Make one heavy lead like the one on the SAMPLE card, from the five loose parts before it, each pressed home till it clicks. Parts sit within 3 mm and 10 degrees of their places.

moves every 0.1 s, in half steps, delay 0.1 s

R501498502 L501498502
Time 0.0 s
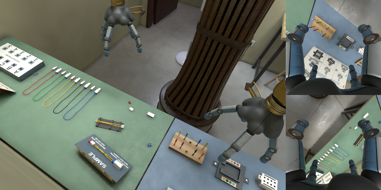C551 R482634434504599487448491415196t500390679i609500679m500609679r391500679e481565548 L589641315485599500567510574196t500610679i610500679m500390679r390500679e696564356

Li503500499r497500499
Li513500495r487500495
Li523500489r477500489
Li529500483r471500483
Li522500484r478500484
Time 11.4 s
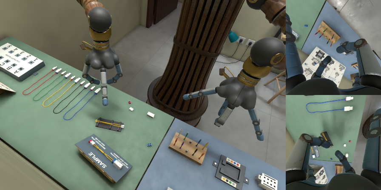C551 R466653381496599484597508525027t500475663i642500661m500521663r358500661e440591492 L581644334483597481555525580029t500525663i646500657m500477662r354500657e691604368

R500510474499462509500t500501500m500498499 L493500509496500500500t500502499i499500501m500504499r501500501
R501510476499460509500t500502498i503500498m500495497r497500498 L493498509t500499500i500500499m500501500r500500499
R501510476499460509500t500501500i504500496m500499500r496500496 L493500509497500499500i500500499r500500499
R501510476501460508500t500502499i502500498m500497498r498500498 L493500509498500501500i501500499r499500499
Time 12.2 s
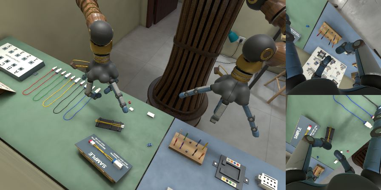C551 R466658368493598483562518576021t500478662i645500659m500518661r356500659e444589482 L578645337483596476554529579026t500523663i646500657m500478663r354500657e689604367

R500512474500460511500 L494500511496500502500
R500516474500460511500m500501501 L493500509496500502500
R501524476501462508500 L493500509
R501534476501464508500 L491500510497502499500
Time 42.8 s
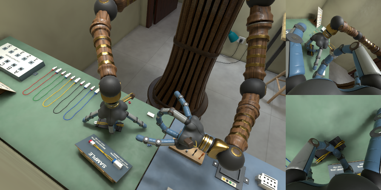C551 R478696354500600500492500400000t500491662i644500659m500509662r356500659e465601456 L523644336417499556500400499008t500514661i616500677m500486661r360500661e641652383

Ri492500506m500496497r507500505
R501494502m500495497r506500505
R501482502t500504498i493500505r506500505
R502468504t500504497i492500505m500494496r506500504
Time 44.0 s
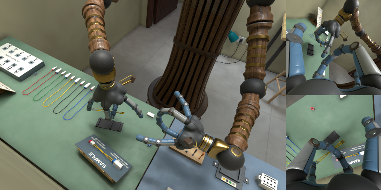C551 R480666355513599498475502403000t500492663i618500676m500509663r382500676e458589461 L523644337417499556500400499008t500514661i616500677m500486661r360500661e641653383

R509480511499536468500 L490498507
R511486515499536468500 L489498509
R513486514499536468500e482532534 L487498510
R512484512497536468500e481532536 L483498512
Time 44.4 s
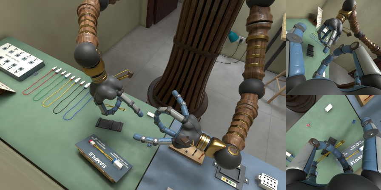C551 R483663357535593491451510413000t500492663i617500677m500509663r384500677e453596469 L520644338417499556500400499008t500514661i616500677m500486661r360500661e639653383

R512484512497536468500e482538538 L482498514501502502500
R512484512497536468500e482544540 L479498513
R513484514497534468500e483544546 L478498514
R513484514499534468500 L479498513
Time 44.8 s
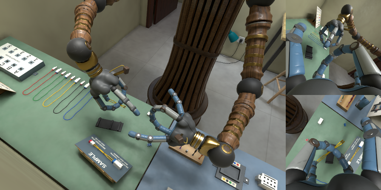C551 R486659359549585480435520427000t500492663i617500677m500509663r384500677e449601477 L516644340418498557501400499008t500514661i616500677m500486661r360500661e637652383

R513484514501534467500 L479498513
R514486513504532464500 L479500513501500502500
R514484512507528460500 L479500513
R514486512511524460500 L479498513
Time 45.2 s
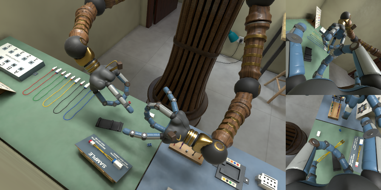C551 R489656361563571467426540446000t500492663i617500677m500509663r384500677e446611488 L511644342418498557502400499008t500514661i616500677m500486661r360500661e635652383

R514486512513520460500e508538509 L481498512
R515486511515516459500e512536503 L481498512
R514486512517514458500e514538503 L479498513501500502500
R514486512517514458500 L479498513
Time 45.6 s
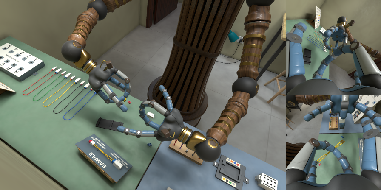C551 R492652363577553464436567463000t500492663i617500677m500509663r384500677e447620493 L506644345418498557502400499008t500514661i616500677m500486661r360500661e632652384

R514486512515514459500 L479500513
R515486511514514457500 L479498513
R515486511516514456500 L480498515501502502500
R515486511517514458500 L481498512e482488494
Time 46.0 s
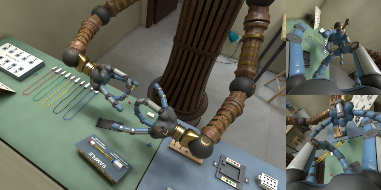C551 R495649365586532460458588479000t500492663i617500677m500509663r384500677e450630496 L501644347418497557503400498008t500514661i616500677m500486661r360500661e629653385

R515486511515514459500e518546523 L481498512e485488495
R518488512514514461500 L481498512
R515488511515514463500 L483498512
R513490510513512469500 L487498510
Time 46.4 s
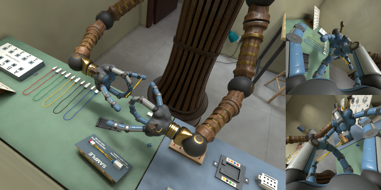C551 R498645367587508452488599495000t500492663i617500677m500509663r384500677e455643504 L496644350419496558503400498008t500514661i616500677m500486661r360500661e626651384

R509492507508508477500 L492498508501500502500
R509494505505504485500 L496498506
L499498503
hold
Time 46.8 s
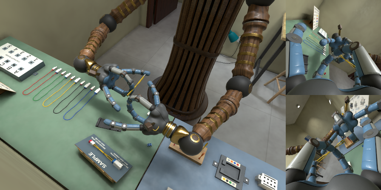C551 R499644368586500448500600500000t500492663i617500677m500509663r384500677e457647507 L494644351419495558504400497008t500514661i616500677m500486661r360500661e624651385

hold
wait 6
R504498500 L504498500
hold
hold
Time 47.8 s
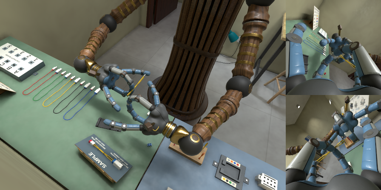C551 R500644368586500449500600500000t500492663i617500677m500509663r384500677e457647507 L494644350419495558504400497008t500514661i616500677m500486661r360500661e624651385

hold
L501498506
L496498510503500501500
L489498515503500503500
L486498517503498503500
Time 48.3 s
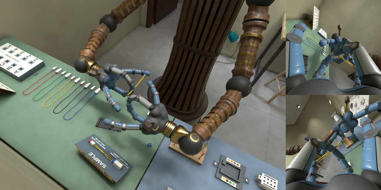C551 R500644368586500449500600500000t500492663i617500677m500509663r384500677e457647507 L494644351419495558504400497008t500514661i616500677m500486661r360500661e624652385

L487498516503498503500
L491498515503500503500
L495498513
L500498511
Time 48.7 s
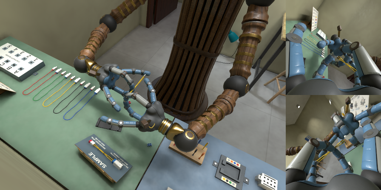C551 R500644368586500449500600500000t500492663i617500677m500509663r384500677e457647507 L490644354419491557506400494008t500514661i616500677m500486661r360500661e623654387

L503498507
hold
hold
hold
hold
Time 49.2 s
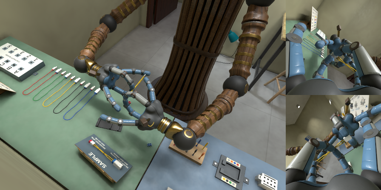C551 R500644368586500449500600500000t500492663i617500677m500509663r384500677e457647507 L490644356419491557506400494008t500514661i616500677m500486661r360500661e623655388

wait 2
L503498503502500499500
hold
L503498503
L504498505
L507498506
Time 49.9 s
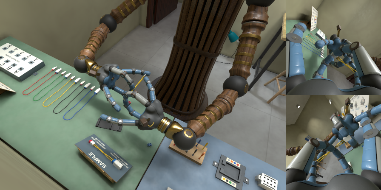C551 R500644368586500449500600500000t500492663i617500677m500509663r384500677e457647507 L490644356419491557506400493008t500514661i616500677m500486661r360500661e623655388

L507498506
L507498506
L508498508
L508498508
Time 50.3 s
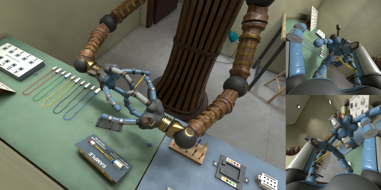C551 R500644368586500449500600500000t500492663i617500677m500509663r384500677e457647507 L491644357419491557506400493008t500514661i616500677m500486661r360500661e624656389

Rm500492494r501500500 L508496508
Rt500504497i502500499m500496497r498500499
Ri505500497m500495497r494500497 L504498505
Rt500505496i506500496m500494496r493500497
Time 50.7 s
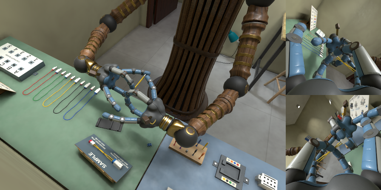C551 R500644368586500449500600500000t500492663i617500677m500509663r383500677e457647507 L492644358418491557506400493008t500514661i616500677m500486661r360500661e625657390

L503498503
Rt500506495i501500499m500493495r499500499
Ri498500501m500492494r502500501
Rt500507494i496500502m500491494r504500502
hold
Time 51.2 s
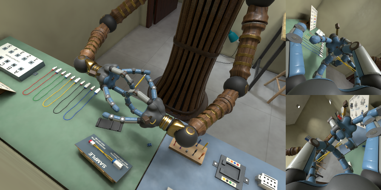C551 R500644368586500449500600500000t500492663i620500675m500509663r380500675e457647507 L492644358419491557506400493008t500514661i616500677m500486661r360500661e625657390

Ri496500502r504500502
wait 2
Rt500509492i501500500m500487491r499500499
Rt500510491i504500498m500487489r496500498
Ri505500498m500486489r494500497
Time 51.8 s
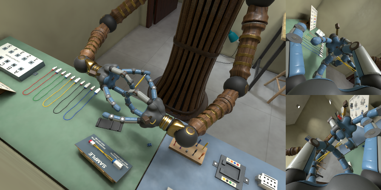C551 R500644368586500449500600500000t500492663i618500676m500509663r382500676e457647507 L492644358419491557506400493008t500514661i616500677m500486661r360500661e625657390

Rt500511491i505500498
Rt500509493i504500498m500489492r496500498
Rt500506495i505500497m500493495r495500497
Rt500504496i507500495m500496497r492500495 Lt500501501i530500481m500500501r494500497
Ri509500495r491500495 L505498502t500499500i526500485m500502499r496500498
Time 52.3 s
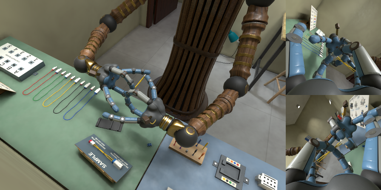C551 R500644368586500449500600500000t500492663i624500673m500509663r376500673e457647507 L492644358419491557506400493008t500514661i616500677m500486661r360500661e625657390

Rt500505495i507500496m500495496r493500496 Li513500492r501500501
L505498502i496500503r506500505
Rt500506495m500493495 L505498502i496500503
L506498499i495500503r504500503
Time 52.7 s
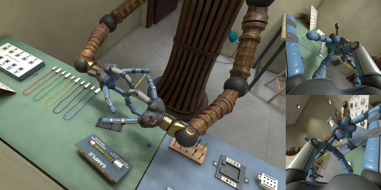C551 R500644368586500449500600500000t500492663i633500668m500509663r367500668e457647507 L492644358419491557506400493010t500515663i636500666m501485662r359500661e626658390

Rt500507494i499500501m500491494r501500500 L506498499i497500502r505500504
L506498499i497500502
Rt500508493i498500501m500490493r502500501 L507498501
Lr504500503
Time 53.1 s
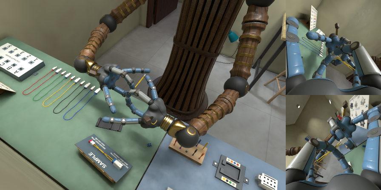C551 R500644368586500449500600500000t500492663i633500668m500509663r368500668e457647507 L493644358419491557506400493010t500515663i632500668m501485662r364500665e626658390

Rt500509492m500488491r503500502 L504498500
Ri497500502r503500502 L508498499
Rt500510491i496500502m500487490r503500502 L511498500500498500500
Ri496500502m500486490r503500502 L514498498
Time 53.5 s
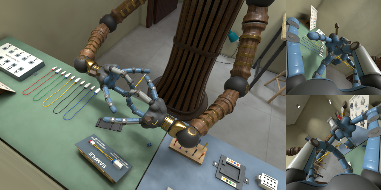C551 R500644368586500449500600500000t500492663i631500669m500509663r370500670e457647507 L494644358419491557506400493011t500515663i631500669m501485662r367500667e626658390

Rt500511491i497500502m500485489r503500502 L517498499500498500500
L517498499500496500500
Rt500512490i497500502m500485488r503500501 L516498502m498503498r501500501e513504501
L517498504501498502500e513504501
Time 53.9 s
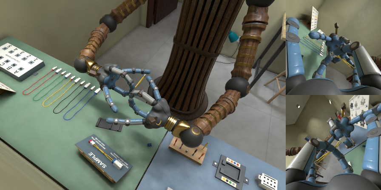C551 R500644368586500449500600500000t500492663i627500672m500509663r374500672e457647507 L496644357417491555506400493011t500515663i631500669m501485662r367500668e629660391

L518498501501498502500
L517500504500498500500
Ri499500500m500484487r501500501 L516498506500496500500
L516498506
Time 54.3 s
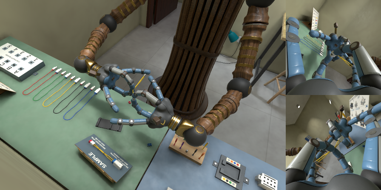C551 R500644368586500449500600500000t500492663i624500673m500509663r376500672e457648507 L500644357416491553506400493011t500515663i631500669m502485663r368500668e634663393

L517498508500498500500i499500501m495504498r501500501
Rt500509492i501500500m500489491r499500500 L514498507t500498498i498500501r503500502
Rt500506494i504500498m500492494r496500498 L511498506500498500500i497500502
Rt500504496i506500497m500495497r494500496 L507498506m495504497
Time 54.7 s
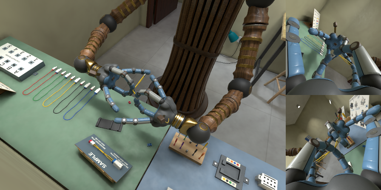C551 R500644368586500449500600500000t500492663i624500673m500509663r376500673e457648507 L502644358415491551506400493011t500515662i630500670m503485663r370500670e636665395

Ri507500496r493500495 Li497500501r502500501
Rt500505496i506500496m501494496r494500496
Rt500506495m501493495 Lr502500501
Lt500498499m496503499
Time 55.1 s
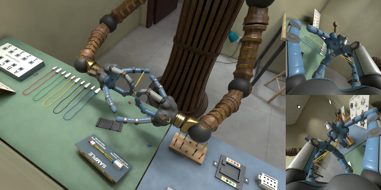C551 R500644368586500449500600500000t500492663i631500669m499509664r369500668e457647507 L503644359414491551506400493011t500515662i626500671m502485662r372500671e636665396

Rt500507494m501491493 Lt500499500m499501500r499500500
Lt500501500m500499500
Ri499500501m501490492r501500501 Lt500501500m500499500
Rt500508493i498500502m501489492r502500502 Lt500502499m499498499
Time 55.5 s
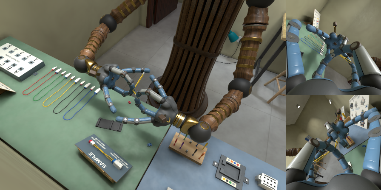C551 R500644368586500449500600500000t500492663i633500668m499509663r368500668e457647507 L503644359414491551506400493012t500516663i626500671m503485663r371500671e636665396

Lt500503500m499497500
Rt500509492i497500502m501488490r503500502
Li509500495m499498500r492500494
Rt500510491m501486489r503500501 Li511500493m499499500r489500492
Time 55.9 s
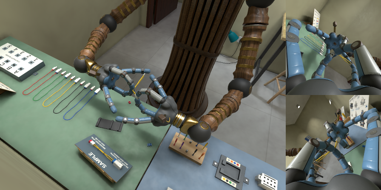C551 R500644368586500449500600500000t500492663i630500670m500509663r370500670e457647507 L502644359414491551506400493018t500519663i627500671m502481663r371500671e636665396

Rt500508493i498500501m501489492r502500501 L500498500i512500491m498499500r488500491
Rt500506495i499500500m501493495r500500499 L497498499i511500492r490500492
Rt500504497i503500498m501496498r496500498 Li508500494r493500494
Ri506500496r494500496 Li505500496
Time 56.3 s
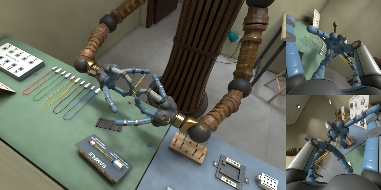C551 R500644368586500449500600500000t500492663i628500671m500509663r373500671e457647507 L502644358414491551507400493019t500519663i640500662m500481663r359500662e636665395

Ri507500496m501496497r493500496
Rt500504496i505500497m501495497 Li504500496r499500499
Rt500505496m501494496
Rt500505495
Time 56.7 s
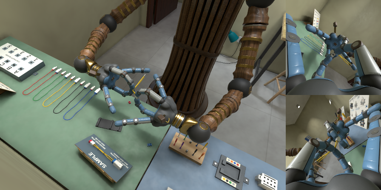C551 R500644368586500449500600500000t500492663i635500666m500509663r365500666e457648507 L502644358414491551507400493020t500519663i642500661m500480663r355500658e636665395

Rt500506495m501493495r502500501
hold
Rt500507494i499500500m501491493r503500502
hold
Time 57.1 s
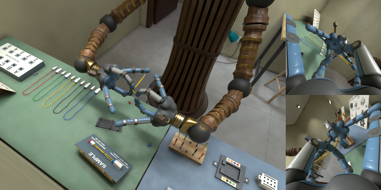C551 R500644368586500449500600500000t500492663i636500666m500509663r366500667e457648507 L502644358414491551506400493020t500519663i643500660m500480663r354500658e636665395

Ri497500502m501490492r503500502 Lt500497500i503500497m500502500
Ri496500503 Lt500495500m500505500
L503496503t500495500
Rt500506495m501492495 L503494503t500495500m500505500
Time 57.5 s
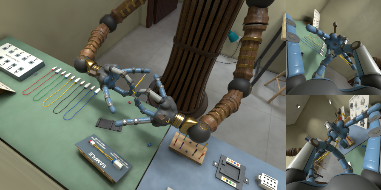C551 R500644368586500449500600500000t500492663i633500668m500509663r369500669e457648507 L502644358414491551507400493015t500517663i642500661m500482663r354500658e636665395

Rt500504496i501500499m501496497r499500499 Lt500497498m500504497
Ri504500497r497500498 Lt500492493i501500499m500512490r505500505
Ri505500497r495500497 Lt500488489i497500503m500520483r508500506
Lt500487488i493500505m500522481r508500506
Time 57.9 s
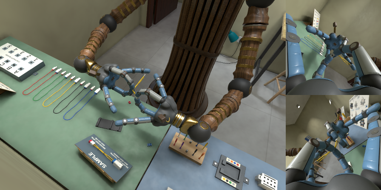C551 R500644368586500449500600500000t500492663i632500668m500509663r368500668e457647507 L502643359414491551506400493010t500514663i642500661m500484663r355500659e636665395

Rt500505496i501500499m501494496r499500499 Lt500486489i492500506m500523481r508500506
Rt500506495i501500499r501500501 L502498504i492500506r508500506
Ri500500499m501493495r502500501 Li492500505r508500505
Rt500507494i498500501m501492494r502500501 L500500504500498500500r508500505
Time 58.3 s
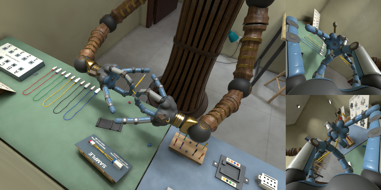C551 R500644368586500449500600500000t500492663i636500666m500509663r365500666e457647507 L502643359414491551506400493010t500513662i632500669m500484663r367500668e636665395

Ri496500502m501491494r503500502 L500500504r508500505
Ri497500502m501492495 L501500506i494500503r508500505
Rt500505496m501495497 Li493500504r509500505
Rt500504497i502500499m501496498r498500499
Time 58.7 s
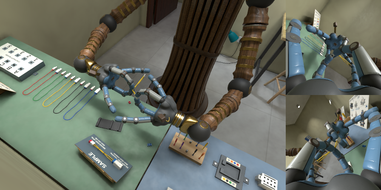C551 R499644368586500449500600500000t500492663i632500668m500509663r368500668e457647507 L502644359414491550506400493010t500513662i626500672m500484663r376500673e636666396

Ri503500498r496500498 Li495500502m500524480r504500502
Lt500487490r503500501
Rt500505496i502500498m501495497r498500498 Li497500501
Ri501500500r496500497 L501500506i497500501r502500501
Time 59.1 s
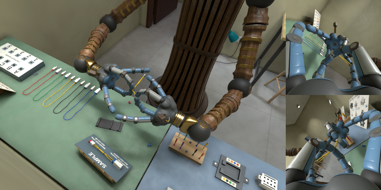C551 R499644368586500449500600500000t500492663i635500666m500509663r364500666e457647507 L502644359414491550506400493010t500513662i618500676m500484663r383500677e636666396

Rt500506495i500500501m501494496r497500498 L496500510498498501500
Rt500504496m501496497r501500500 L492498517498496501500
Rt500504497i499500500m501496498r499500499 L491498519500496500500
Ri503500498r499500499 L491498519
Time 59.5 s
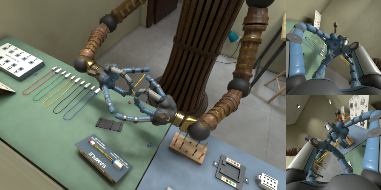C551 R499644368586500449500600500000t500492662i635500666m500509662r363500665e457647508 L501644360413491548507400494010t500513662i616500677m500484663r384500677e637667398

Ri502500498r501500500 L491500519500498500500
L492500521
Ri502500498r501500500 L491498519
L491498519500500500500
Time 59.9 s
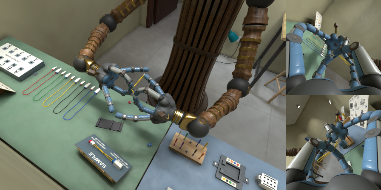C551 R499643369586500449500600500000t500492662i633500668m499509662r364500665e457647508 L500644360412491546507400494010t500513662i615500677m501484662r384500677e637668399

Ri508500494m503496499
Rt500503498m501495497r499500500 Lt500486489m499523482
hold
hold
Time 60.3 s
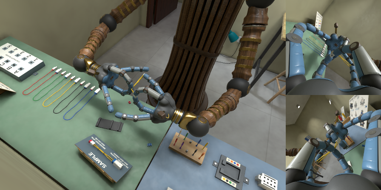C551 R498643369586500448500600500000t500492662i640500663m499509662r362500664e457647508 L500644361412491546507400494010t500513662i615500677m501484662r384500677e637669399

L498500510500504500500
L503498503500506500500
L507498497500506500500
L508498494500506500500
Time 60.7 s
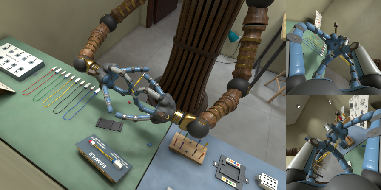C551 R499644368586500448500600500000t500491662i641500662m499509662r363500665e457648507 L501644360413491548507400494010t500513662i615500677m501484663r384500677e636667397

L508498492500504500500
L508496492500504500500
L507498495
Rt500505497i499500500m501494496r501500501
